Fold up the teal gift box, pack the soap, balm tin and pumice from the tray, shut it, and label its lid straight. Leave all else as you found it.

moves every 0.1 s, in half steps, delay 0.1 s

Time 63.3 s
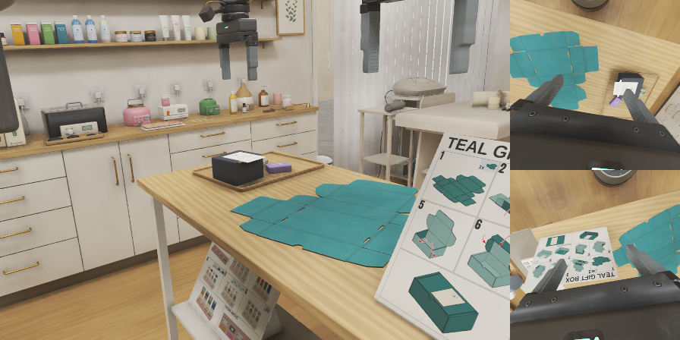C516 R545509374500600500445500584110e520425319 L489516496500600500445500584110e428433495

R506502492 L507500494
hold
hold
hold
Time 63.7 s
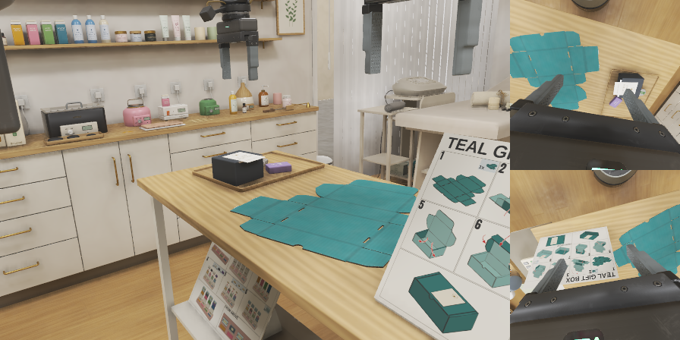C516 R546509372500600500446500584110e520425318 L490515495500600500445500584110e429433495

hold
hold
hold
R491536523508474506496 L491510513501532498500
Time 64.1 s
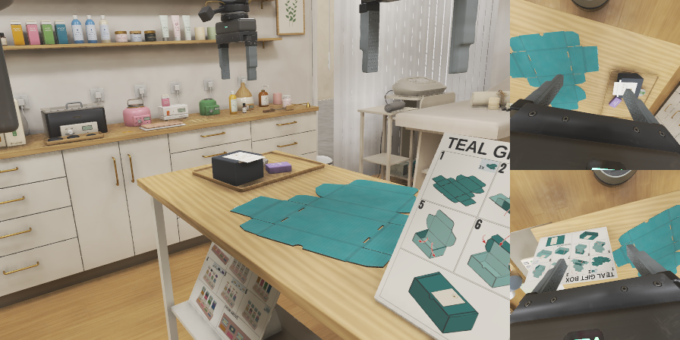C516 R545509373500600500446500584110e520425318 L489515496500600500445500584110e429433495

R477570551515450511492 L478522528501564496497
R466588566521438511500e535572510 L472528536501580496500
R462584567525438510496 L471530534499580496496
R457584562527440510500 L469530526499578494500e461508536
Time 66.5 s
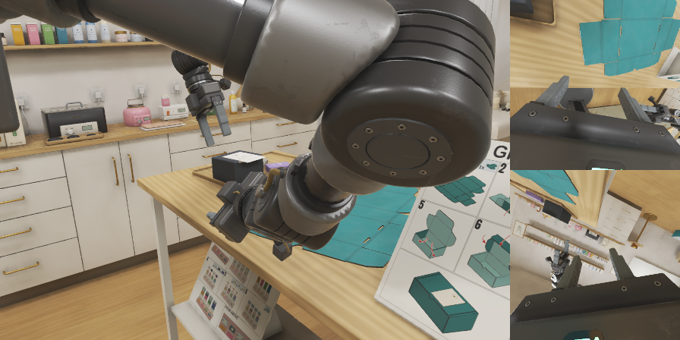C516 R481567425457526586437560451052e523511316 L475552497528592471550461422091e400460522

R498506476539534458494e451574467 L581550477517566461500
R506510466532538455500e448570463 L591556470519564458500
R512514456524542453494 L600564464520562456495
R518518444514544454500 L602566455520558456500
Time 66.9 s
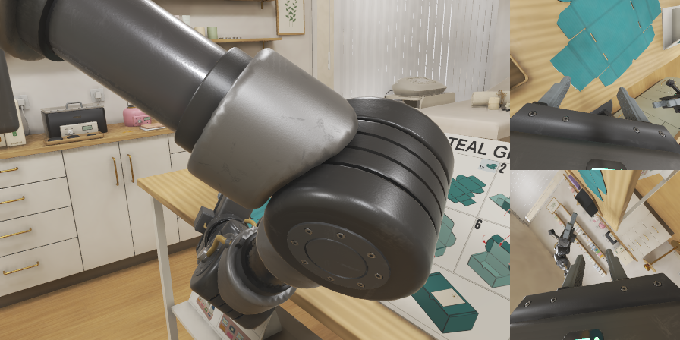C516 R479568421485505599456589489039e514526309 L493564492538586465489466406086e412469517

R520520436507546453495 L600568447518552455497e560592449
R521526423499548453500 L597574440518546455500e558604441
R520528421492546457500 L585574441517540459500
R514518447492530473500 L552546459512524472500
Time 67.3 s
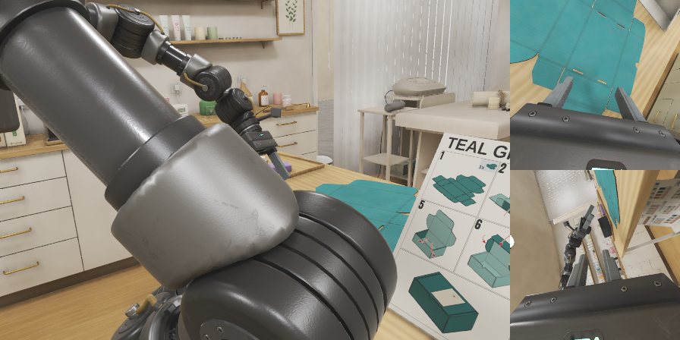C516 R483572410513499599483599503028e501537300 L511576483547578460451485414078e426487506

R506504480498512490500 L519516483
hold
hold
R499500502500500500500 L500498502500500500500
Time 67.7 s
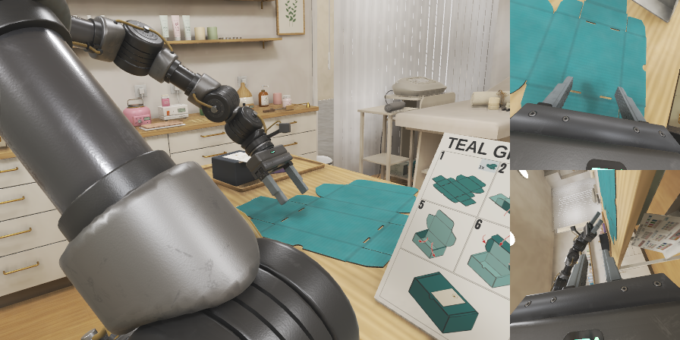C516 R485575401531500595500600500028e496541296 L520584476553573457437500422078e430495500

hold
hold
hold
L499530502
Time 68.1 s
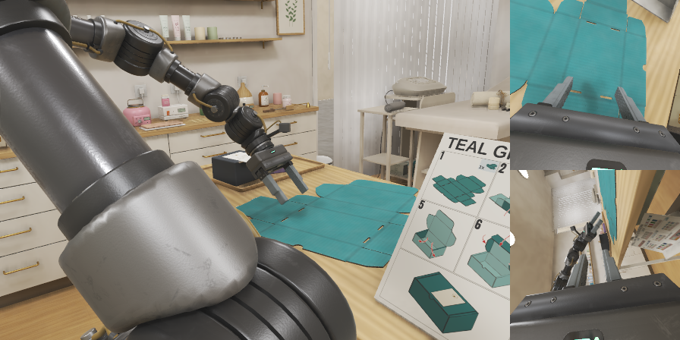C516 R485575401531500595500600500028e496541296 L520584476553573457437500422078e431495500

L499558502
L498560500
L500538502500500500490
L498518500
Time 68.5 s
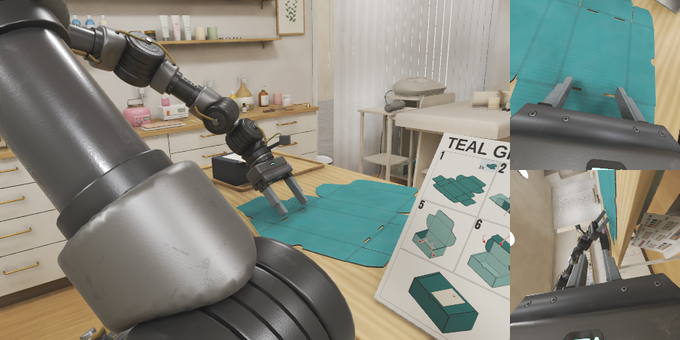C516 R485575401531500595500600500028e496541296 L520592476553573457437500422078e432502496

L497504503500500500480
L497504503
L497504503500500500486
L497504503
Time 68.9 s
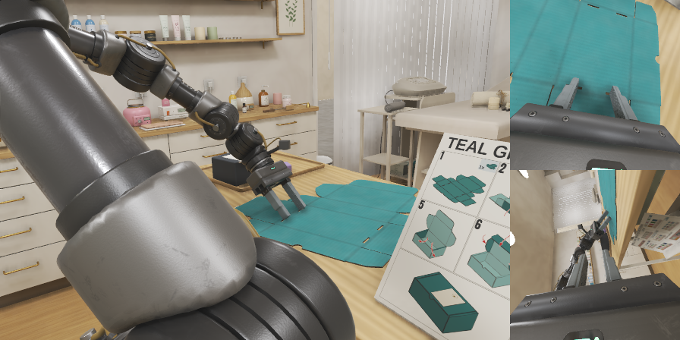C516 R485575401531500595500600500028e496541296 L520594477553573457437500422058e432504495

L495504503500500502482
hold
L495504503
hold
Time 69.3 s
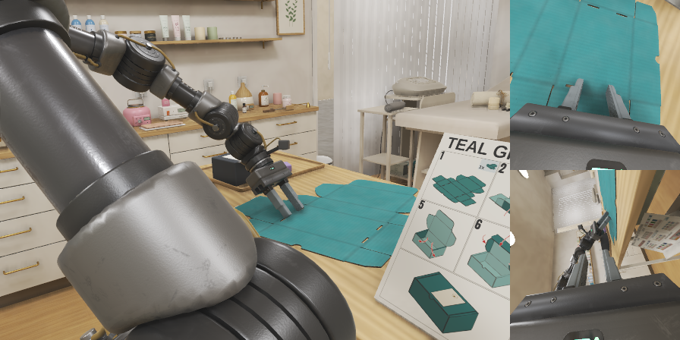C516 R485575401531500595500600500028e496541296 L519594477553573457437500422043e431504495

hold
L497504503
hold
hold
L456502498500504500500
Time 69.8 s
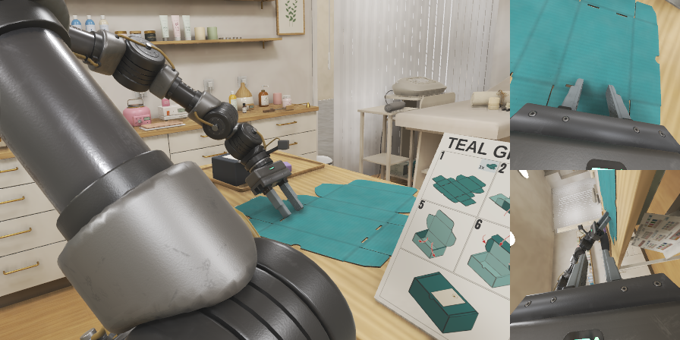C516 R485575401531500595500600500028e496541296 L519594477553573457437500423043e431504496

L412502494500510500500
L388502494500518502500e430478568
L390502489500526502500
L417502462500536502500e469492526
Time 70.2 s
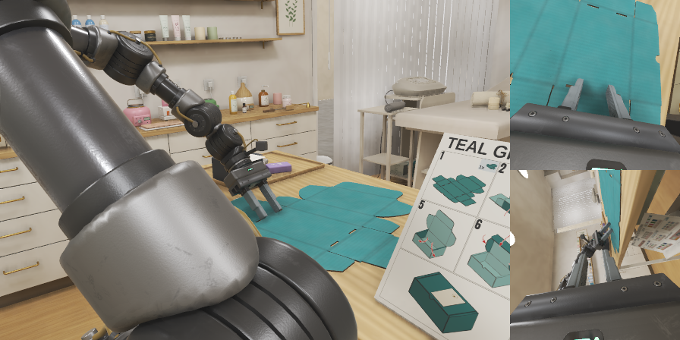C516 R485575401531500595500600500028e496541296 L502594476549573453431500428043e422500506

L449502440500540502517
L477502448498530500500
hold
L499502496
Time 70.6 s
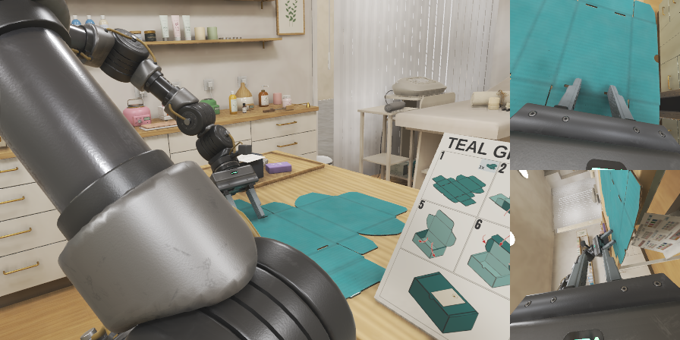C516 R485575401531500595500600500028e496541296 L493594467537573443416500445056e419498508

L500498502
L500478502
L499456502500496502488
L477446508501482504500
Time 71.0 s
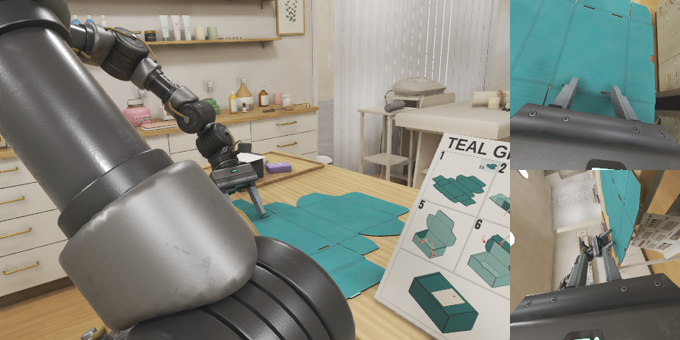C516 R485575401531500595500600500028e496541296 L493592467537573443416500445060e419497509

R499504502 L446448513502468508470
R494526518 L419456522502452510500
R492550535 L405464525503444512469
R492564543e471538552 L399468526501440512500
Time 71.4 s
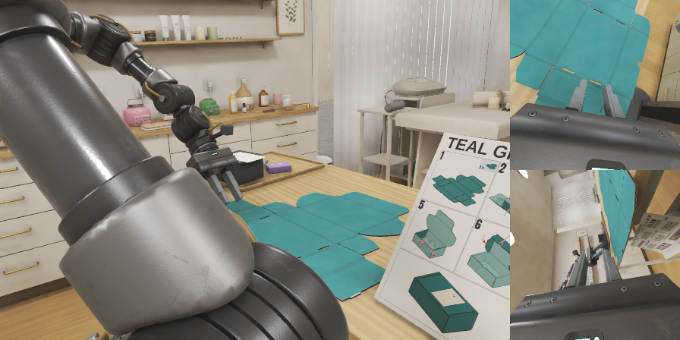C516 R485577402531500595500600500028e495542298 L483583470545576453430497429030e406489519

R494568543e468538555 L401474526501442512484
R496568542e463538552 L412494521503446512500
R495564538e462534546 L426512518502456510500
R495540524 L455514511501474506500
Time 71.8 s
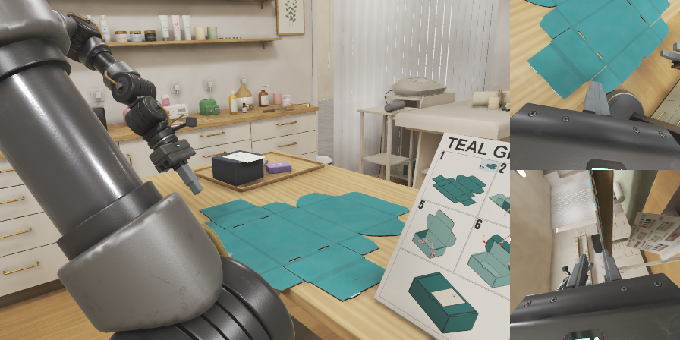C516 R483592412531499595500600501028e488550308 L461578475554581477469494405000e386486526

R498514509 L485506506
hold
hold
hold
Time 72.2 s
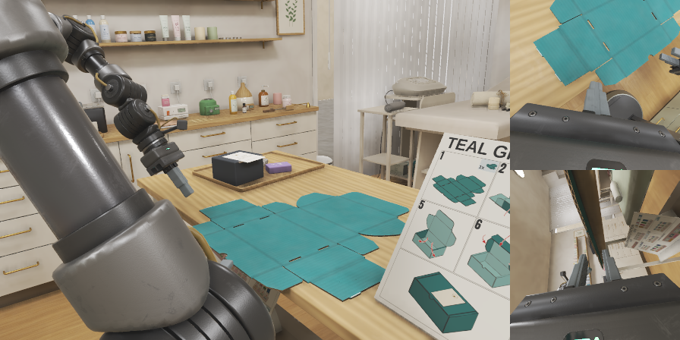C516 R483596414531500595500600500028e485553312 L458580477554582482476494403000e382487526

R500500500
R501500506
R509500529
R518500551
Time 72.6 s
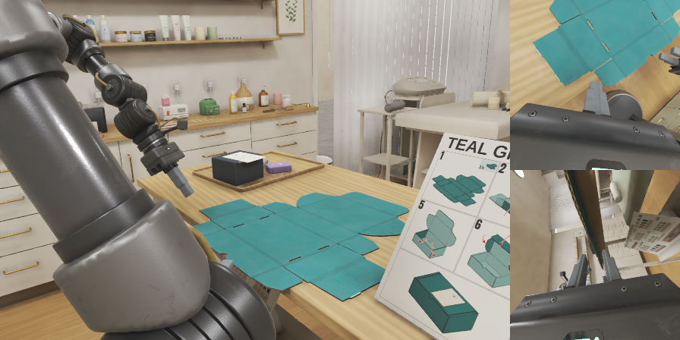C516 R483596415531500595500600500028e485553312 L458580477554582482476494403000e382487526

R524500564500498500500
R523500562500498500472
R514500542
hold
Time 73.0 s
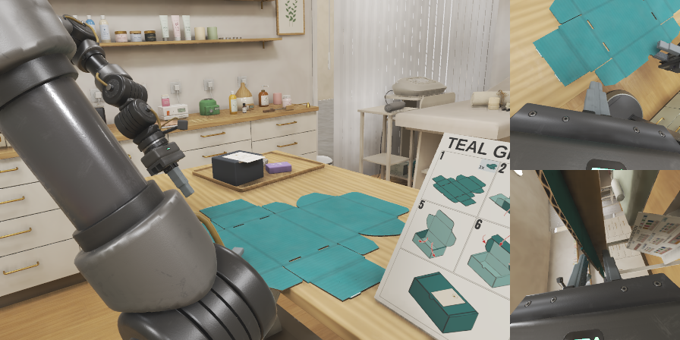C516 R487596426530500595500600500028e485553321 L458580477554582482476494403000e382487526

hold
hold
hold
hold
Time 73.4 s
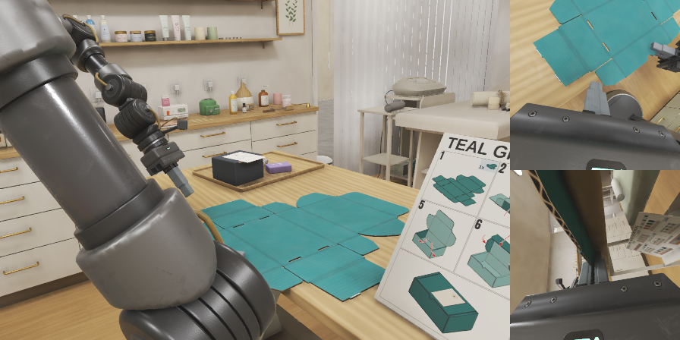C516 R488596428530500595500600500003e485553322 L458580477554582482476494403000e382487526

hold
R502500500499500504500
R502494500488500519500
R502486501478500536500e559460480
R502482501469500544500e571448479
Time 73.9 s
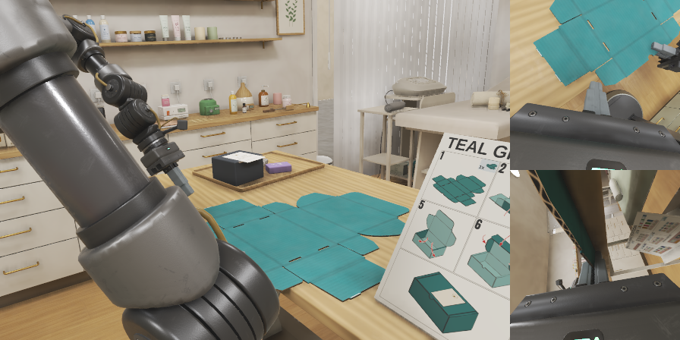C516 R488596428530504595495600497003e487552321 L458580477554582482476494403000e382487526

R500482502470498546500e570444483
R502482501470498548500
R503484503468498549500
R503484505468498549500
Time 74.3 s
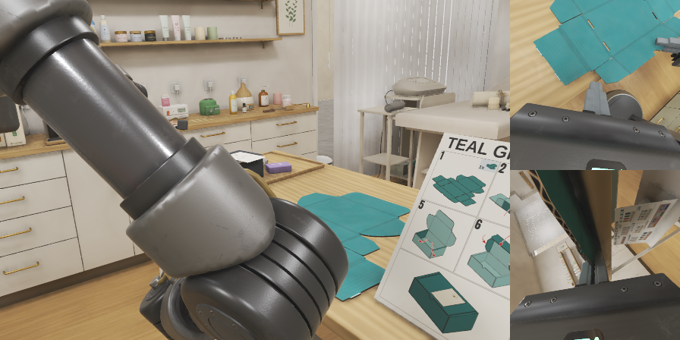C516 R489592428525532591465591477003e501541317 L458580477554582482476494403000e382487526

R506486507470498548500
R508488508470498548500
R510488508468498549500e563416538
R512490507468498549500e553420549
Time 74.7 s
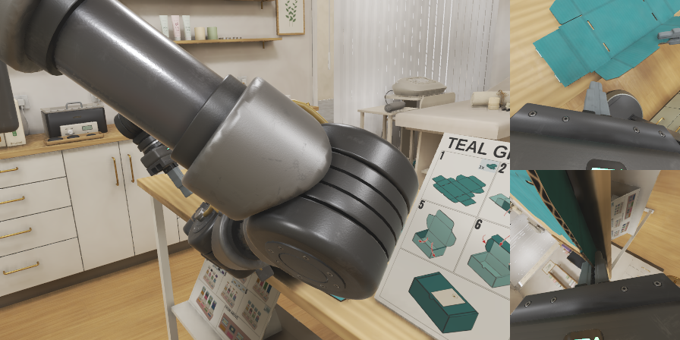C516 R489589429512554583441572462003e514528319 L458580477554582482476494403000e382487526

R513492509468500549500e541428552
R513494509468500549500
R513496509468500549500 L501504496
R515498511468500549500 L516516480
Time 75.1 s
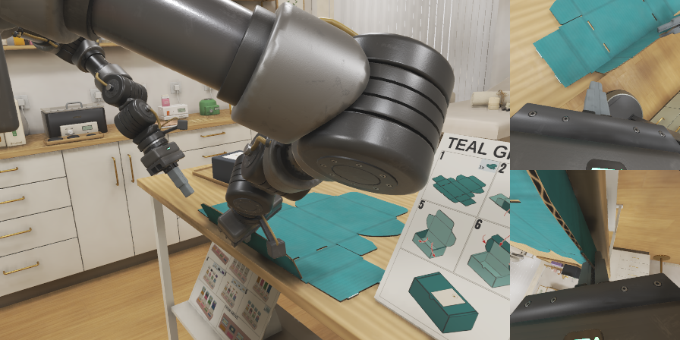C516 R492586431488572568422535449003e522513329 L458580477554582482476494403000e382487526

R513500509469500544500 L534528461
R509500504480500529500 L542536451
L543534455
L539520484e547512483
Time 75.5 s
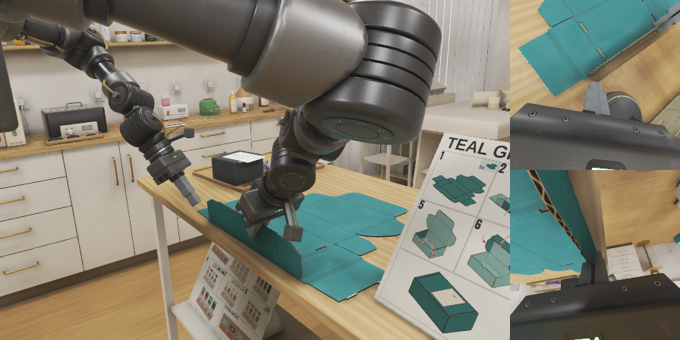C516 R495586433466577553416501445003e524507339 L463585470554582481476494403000e390492524

L541506517
L547500532
L551500525
L558500509
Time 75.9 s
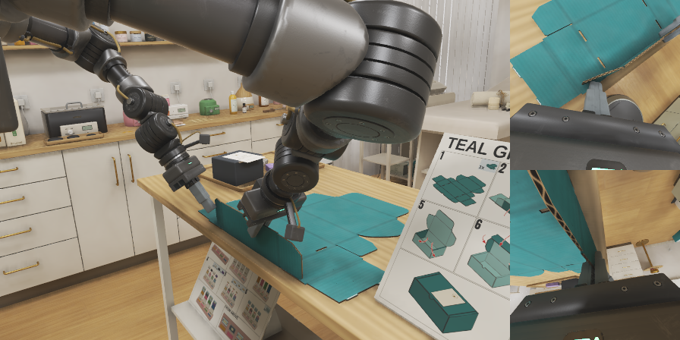C516 R495586433466577553416501446003e524507339 L472587471554582481476494403000e398493521

L560498494
L555500479
L547498466
L537500456
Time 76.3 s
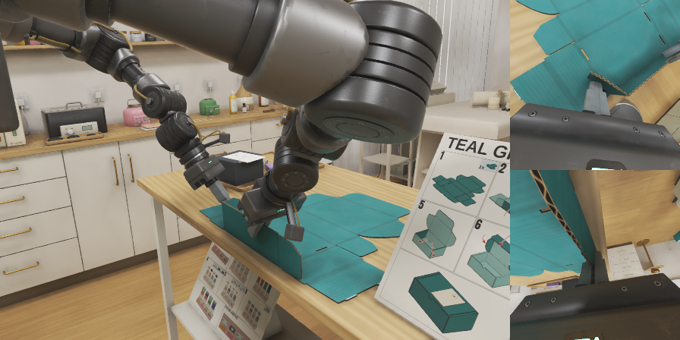C516 R495586433466577554416501446003e524507338 L483588470554582481476494403000e407493517

L528500452
L514500466
hold
hold
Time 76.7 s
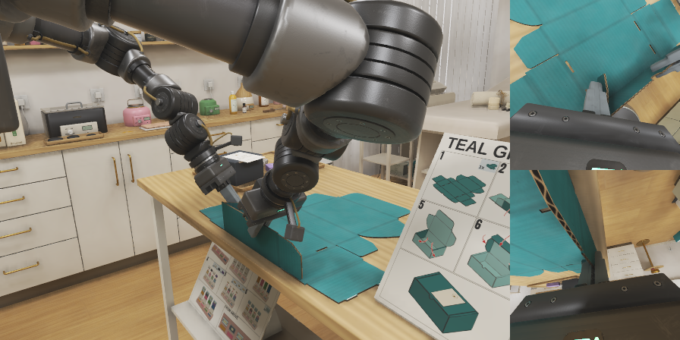C516 R495586433466577553416501446003e524507338 L489588462554582482476494403000e414495512

hold
L497470505e502470508
R494502499 L496438509499500502510e499446515
R472502486 L492422516495500505506
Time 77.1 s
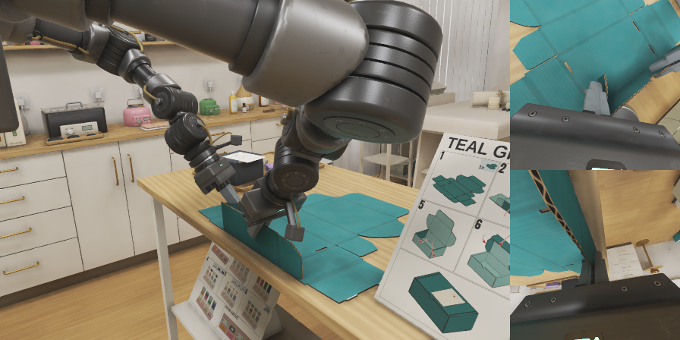C516 R495586433466577553416501445003e524507338 L489586462554582481476494403000e415493513

R449502469 L480432519488502511509
R436502458501500498500e498514466 L467452526479506517500
R434506458504500493500e496516464 L458472531473508523509
R442514464512500483500 L454486532471508525500
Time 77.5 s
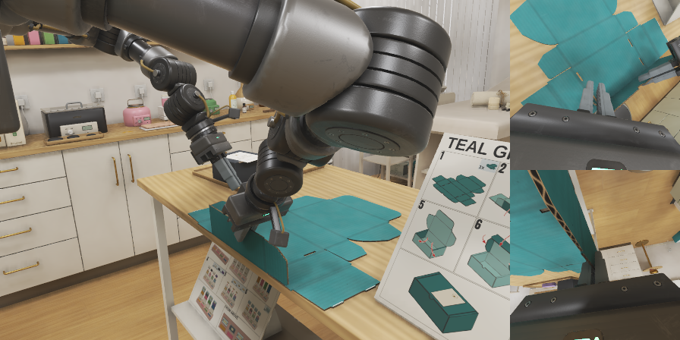C516 R487586428467578554416502446003e524509334 L485572466548584474475484404008e410482518

R449522469518500473500 L453486534470508528506
R458532471522500470500 L452486532470510528500
R463536476521500468500 L454486532470510528506
R470540478523500468500 L454486532470510528500
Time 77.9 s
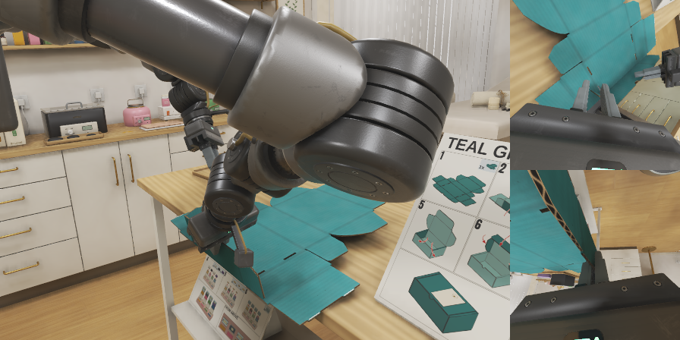C516 R476589421480576563418523447003e520517325 L475569473530584454475460412021e403478521

R475542483523500468500 L456488531470508528505
R478546487523500468500e438576455 L470500536473508525500
R483548490523502468500e434574464 L491518539476506520500
R490550492523502468500 L519536537486504512500
